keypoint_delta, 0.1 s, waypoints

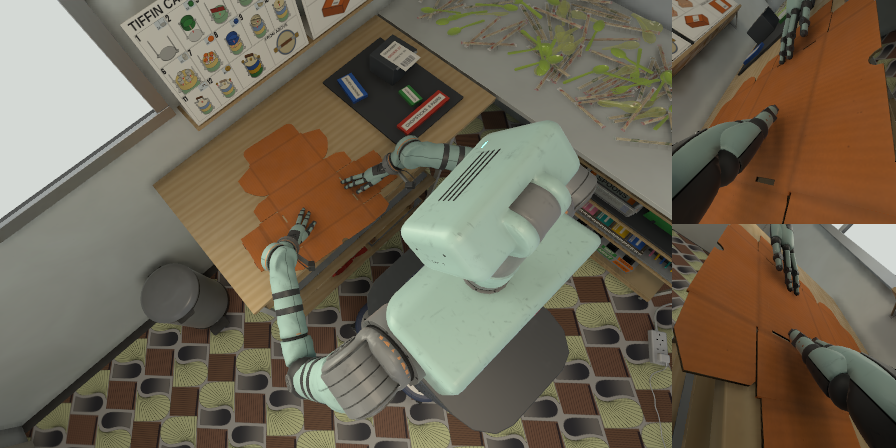R 22 1022 507, -7 100 0, -100 -7 -3, 28, tips 47 87 63, 23 122 80, 3 133 81. L -195 1021 334, 1 100 7, -14 7 -99, 26, tips 46 -87 62, 22 -121 81, 3 -131 82. Base. Camera 1764, -8 93 35, 100 9 0

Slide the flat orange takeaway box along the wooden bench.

R505505492499499500508500501t500500500i500499502m501495506 L507499495500499500499501491i501500499m502504506 B500500500
